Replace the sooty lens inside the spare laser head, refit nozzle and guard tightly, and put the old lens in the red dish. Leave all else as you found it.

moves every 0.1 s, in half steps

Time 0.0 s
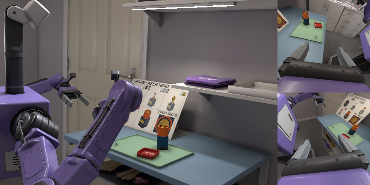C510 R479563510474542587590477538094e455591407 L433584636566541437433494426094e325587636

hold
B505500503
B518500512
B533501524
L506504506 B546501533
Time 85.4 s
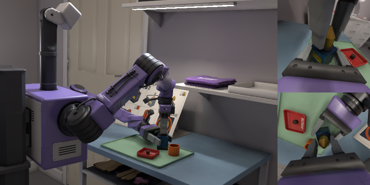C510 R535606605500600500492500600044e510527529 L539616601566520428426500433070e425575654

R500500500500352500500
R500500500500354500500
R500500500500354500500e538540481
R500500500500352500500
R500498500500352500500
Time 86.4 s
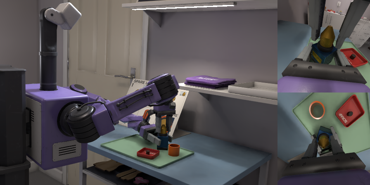C510 R535605605500600500416500445044e524542522 L539616601566520428426500433070e425575654

R500500500500352500500
R500500500500352500500e517544497
R500500500500352500500
R500500500500352500500
R500500500500352500500e513546499
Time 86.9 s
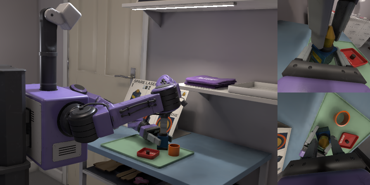C510 R535605605500600500505500400044e527551522 L539616601566520428426500433070e425575654

R500500500500352500500
R500500500500352500500
R501500498500360500500e507540500
R500500500500400500500
R500500500500444500500
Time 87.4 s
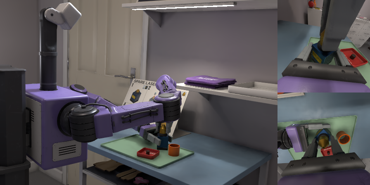C510 R535605605500600500582500443044e529559522 L539616601566520428426500433070e425575654

R500500500
hold
hold
hold
R500500500500506500460
R500500500500518500460
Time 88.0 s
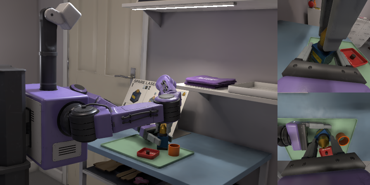C510 R535606605500600500585500447036e529560522 L539616601566520428426500433070e425575654

R500500500500554500464
R500500500500592500500e497476498
R500500500500622500500
R500500500500636500500
R500500500500640500500e491462499
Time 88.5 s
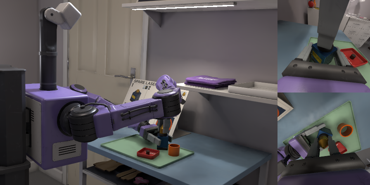C510 R535606605499600500539500408030e528555522 L539616601566520428426500433070e425575653

R500500500500640500500
R500500500500640500500
R500500500500640500500e487462501
R500500500500642500500
R500500500500642500500e485464504
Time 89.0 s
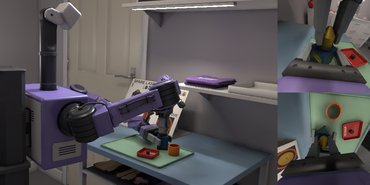C510 R535606605500600500445500416030e526547522 L539616601566520428426500433070e425575654

R500500500500642500500
R500500500500640500500e481462506
R500500500500640500500
R502500501500640500500e476462510
R502500501500642500500
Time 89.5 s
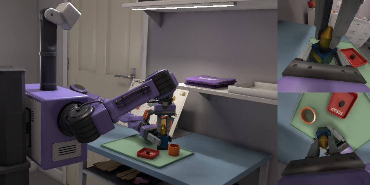C510 R535606605500600500400500500030e522539523 L539616601566520428426500433070e425575654

R502500501498642499500e473466513
R502500501498642499500
R502500501498640499500
R500500500500640500500
R500500500500640500500e464466519
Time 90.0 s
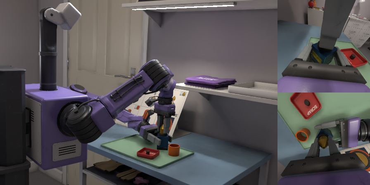C510 R535606605500600500445500584030e515531526 L539616601566520428426500433070e425575653

R500500500500642500500
R500500500498638499500
R502498501498620499500e466476520
R502498501498600499500
R503498500500584500500
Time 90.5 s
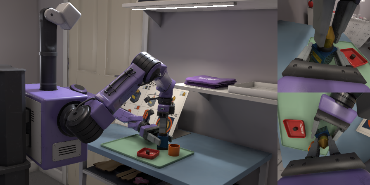C510 R535606605500600500531500595030e508525530 L539616601566520427426500433070e425575653

R501498498500578500500
R501498498501576498500
R501498498498572499500
R500498500498552499500e486494509
R500498500
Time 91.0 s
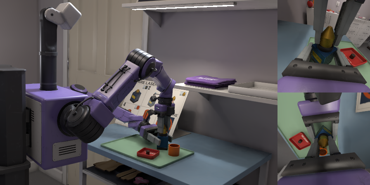C510 R535606605500600500572500569031e503523533 L539616601565520426425500434070e426574653

R500498500500516500500
hold
hold
hold
R499498502500502500537
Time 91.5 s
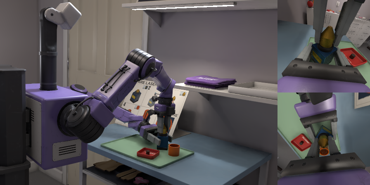C510 R535606605500600499576500565031e503523533 L539616601565520427425500434070e425574653

hold
hold
hold
hold
hold
R501486498500498500500
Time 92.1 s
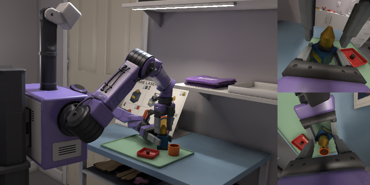C510 R535605605500600499577500564068e503523533 L539616601566520428426500433070e425574654

R501462498501494498500
R504448495504472498500
R506454492507436497500
R509468487511402495500e533496445
R512478484512382494500e544504436
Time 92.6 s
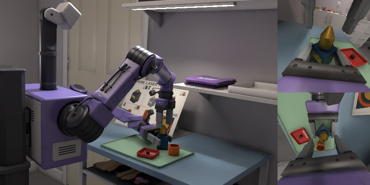C510 R536598604501600503556497583068e505520528 L539616601566520428426500433070e425575653

R513482482513374489500e547510431
R512486479512372487500e547514431
R512490479510372483500e547520431
R512492479510372480500e546526432
R512494479509374477500e545532434
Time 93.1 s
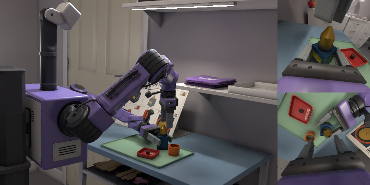C510 R538595600504599513470488595068e514523514 L539616601566520428426500433070e425575654

R514494478509374477500e542536434
R514496478509374474500e541540436
R515498476508374471500e537542438
R514502478506376467500e536546440
R514504478506376465500
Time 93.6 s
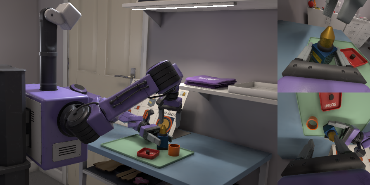C510 R541595596505597524406497535068e523531501 L539616601566520428426500433070e425575654

R515506479505376462500
R514508478506376460500
R512512479506378457500e523554448
R511514481506380455500e520554452
R512516484503380451500e517554456
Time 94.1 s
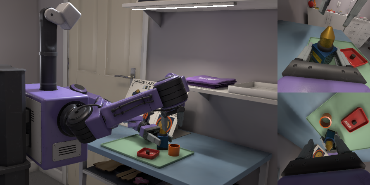C510 R544596591508594534415524453068e528542490 L539616601566520428426500433070e425575654

R511518485502380450500e513550458
R509520487503382448500e509548460
R509522487503384445500e507546463
R508522489502384442500e506548465
R506524492502384440500
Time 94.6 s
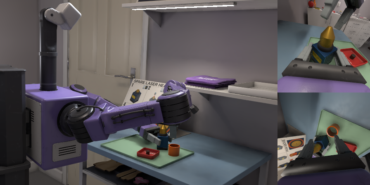C510 R546600589510590543490544411068e530551482 L539616601566520428426500433070e425575654

R505526494500386438500
R504526495500388436500
R502526497499390433500
R504526498500390431500
R503530500499396433500
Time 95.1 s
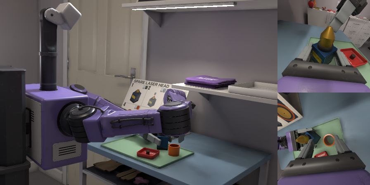C510 R547606588512585552572528437068e530558476 L539616601566520428426500433070e425575654

R503534500498406437500
R500530500499428450500e499530484
R500520500e500522490
R500510500501480486500
hold
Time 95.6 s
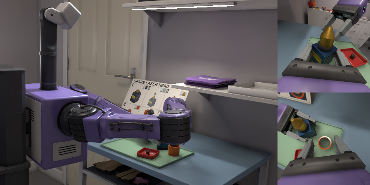C510 R547611588513581557597501477068e530563473 L539616601566520428426500433070e425574653

hold
hold
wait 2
R500518500
R500536500500502500500
R500550500
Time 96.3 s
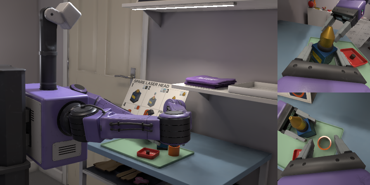C510 R547613588513581557597500477068e530564473 L539616601566520428426500433070e425574653

R500550500
R500536500
hold
hold
hold
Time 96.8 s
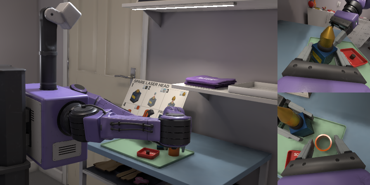C510 R547620588513581557597500477068e530566473 L539616601566520428426500433070e425574653

hold
R500500500500500500460
R500500500500500500460
R500500500500500500460
R500500500500500500490
R500500500500500500490
R500500500500500500490
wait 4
R499468502
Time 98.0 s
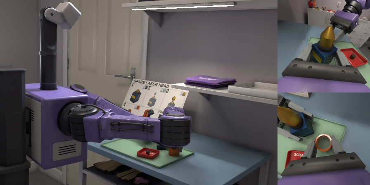C510 R547620588513581557597500477048e530566473 L539616601566520428426500433070e425574653

R498434503500502500500
R495400511500506500500
R489384519500508500500
R480382535498510499500e504456535
R472388549498510499500
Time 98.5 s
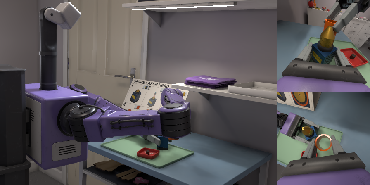C510 R545600591516581556596500473048e530559476 L539616601566520428426500433070e425575653

R461404568500510500500
R453426579500510500500
R454460578500508500500
R462494564500506500500
R476526540
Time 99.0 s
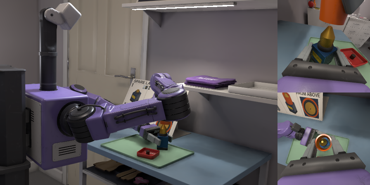C510 R537589605519581555594500467048e531550491 L539616601566520428426500433070e425575654

R489546519e506516519
R496554505e507524507
R499552502e507524500
R498534499
R498518499
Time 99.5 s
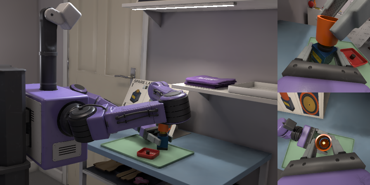C510 R536598607519581555594500467048e532553493 L539616601566520428426500433070e425574654

hold
R500502500
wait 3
R500502500
R500506500501500498500
R500510500
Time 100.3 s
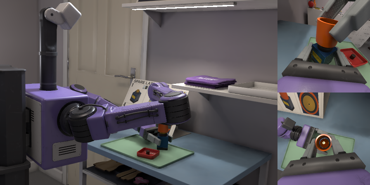C510 R536599607520581555594500467048e532553493 L539616601566520428426500433070e425575654

R501512498
R501514498
R500516500
R500516500
R500518500
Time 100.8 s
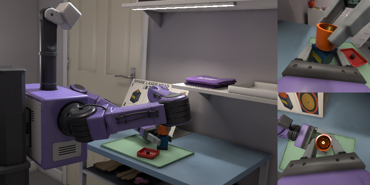C510 R536602607520581556594500467048e532554493 L539616601566520428426500433070e425575654

R500520500
R500520500
R500522500
R500528500
R500532500
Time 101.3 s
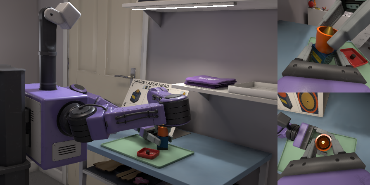C510 R536603607521580557594499467048e532555493 L539616601566520428426500433070e425575653

R500534500
R502534501
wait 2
R503526500
R503518500
R503512500
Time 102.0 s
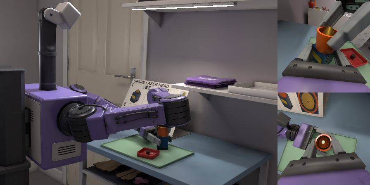C510 R536603607520580557594500467048e532555492 L539616601566520428426500432070e425575653

R500506500
R500502500
R500498500
R501496498e500502503
R501494498
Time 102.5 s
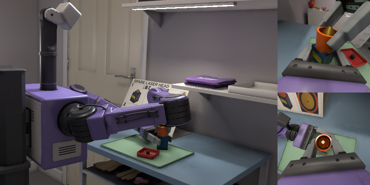C510 R536603607520580556594500466048e532555493 L539616601566520428426500432070e425575654

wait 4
R498498499
hold
hold
hold
R498498499
hold
hold
hold
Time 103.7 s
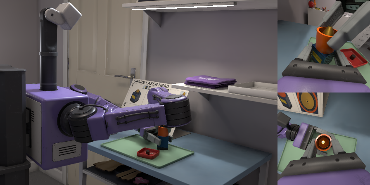C510 R536603607520580556594500466048e532555493 L539616601566519427426500433070e425575654

R500498500500500500532 L500502500503500500522
R500496500
R498496499 L499500502
hold
hold
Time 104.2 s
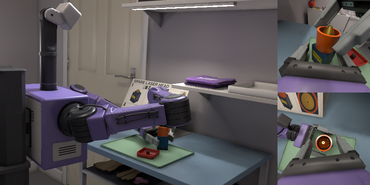C510 R536603607520580556594500466080e532555493 L539616602566520428426500433092e425575654

hold
R500490500 L494496505
R501462498 L475490528
R497428493 L451478554
R490400476 L431460576
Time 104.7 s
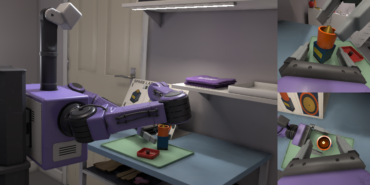C510 R536596606520580556594500466080e532553492 L534614607566520428426501432092e422573656

R483392456e485466462 L424444581
R478402442e485474452 L429440575
R480424442e487482453 L442446559
R486452458e491490469 L465462539
R494478478497500500500
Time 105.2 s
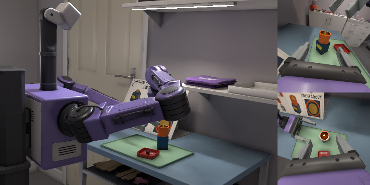C510 R532579597520580556594500466080e529548484 L522604619566520428426501432092e407565662

hold
L499498502
hold
hold
hold
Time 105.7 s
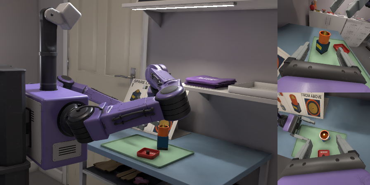C510 R532579596520581555594500466080e529547483 L522604620566520428426501433092e406565663

hold
hold
hold
L500500500
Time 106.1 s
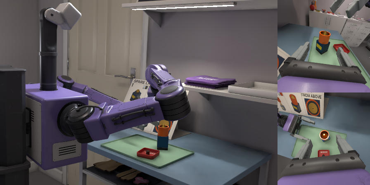C510 R532579596520581555594500466080e529547483 L522604620566520428426501433092e406565663

done
